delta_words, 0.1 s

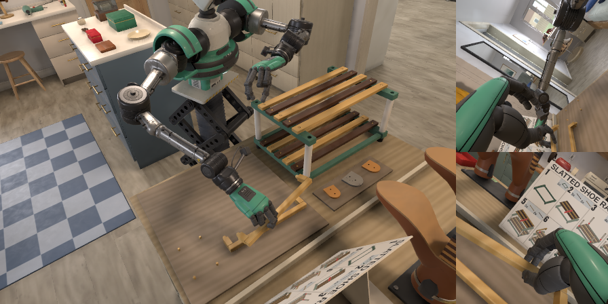R 32 729 540, 26 96 -9, 68 -25 -68, 10, tips 15 35 124, 23 61 125, 7 60 124, -9 41 58, -21 41 52. L 37 499 840, -23 79 -56, 72 53 45, 35, tips 15 -22 125, 24 -72 126, 7 -72 125, -10 -40 66, -22 -39 60. Base. Camera 839, -7 65 76, 99 11 0

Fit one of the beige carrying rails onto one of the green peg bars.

R right 4 up 23 away 27 tipnear 1 ccw 8 tipright 7 close 10t503524491i498488496m499489495r499501499l500500500 L right 1 down 3 near 1 close 1t500499500i500500500m500500500l500500500 B500500500
